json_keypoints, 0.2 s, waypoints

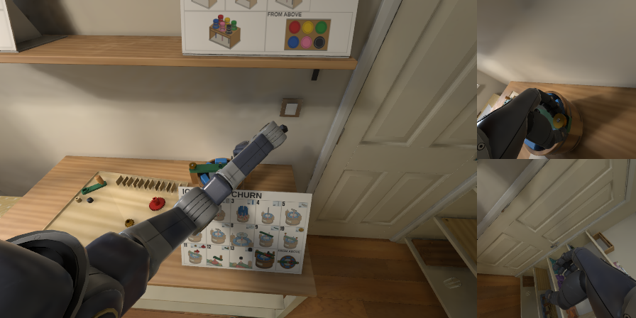R 353 -401 1278, 26 -33 -91, 89 -29 36, 41, tips 15 19 125, 21 75 126, 4 74 125, -12 74 122, -27 77 110. L 651 139 1046, 0 -1 -100, -52 -86 1, 26, tips 15 -25 124, 23 -66 126, 6 -66 126, -10 -40 66, -21 -39 59. Base. Camera 113 21 1598, 69 20 -69, 28 -96 0
{"right": {"points": [321.2, -361.3, 1386.9, 325.7, -391.7, 1267.0, 379.4, -409.4, 1288.8], "thumb": [15.0, 18.9, 124.7], "index": [20.6, 74.7, 125.8], "middle": [4.3, 74.2, 125.5], "ring": [-12.5, 74.4, 121.8], "little": [-27.4, 76.5, 109.6]}, "left": {"points": [651.1, 139.6, 1166.3, 639.2, 118.8, 1046.5, 663.2, 158.5, 1046.2], "thumb": [15.0, -25.0, 124.2], "index": [23.3, -66.4, 125.8], "middle": [6.4, -66.3, 125.6], "ring": [-9.5, -40.4, 66.2], "little": [-21.2, -38.6, 59.5]}, "base": [0.0, 0.0, 0.000]}

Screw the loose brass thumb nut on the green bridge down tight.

{"right": {"points": [321.0, -361.2, 1386.9, 325.5, -391.7, 1266.9, 379.5, -409.4, 1288.9], "thumb": [15.1, 18.2, 124.5], "index": [20.2, 74.4, 125.8], "middle": [4.3, 74.1, 125.5], "ring": [-12.5, 74.6, 121.9], "little": [-27.5, 76.7, 109.6]}, "left": {"points": [649.7, 137.4, 1167.0, 645.0, 123.7, 1047.0, 653.8, 151.5, 1047.0], "thumb": [14.8, -26.2, 124.2], "index": [23.3, -60.0, 125.2], "middle": [6.4, -60.5, 125.1], "little": [-21.0, -39.0, 59.0]}}
